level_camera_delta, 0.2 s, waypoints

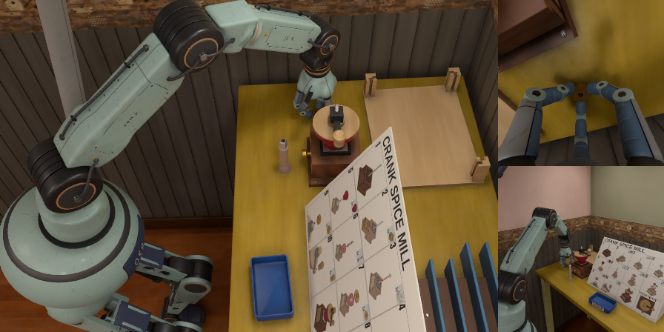R 79 1107 958, -1 100 0, -60 0 80, 23, tips 0 -19 146, 16 9 146, -18 10 146. Base. Camera 1925, -7 81 58, 100 8 0

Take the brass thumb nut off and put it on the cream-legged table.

R500500500500500500485t500509496i489493494m511494494
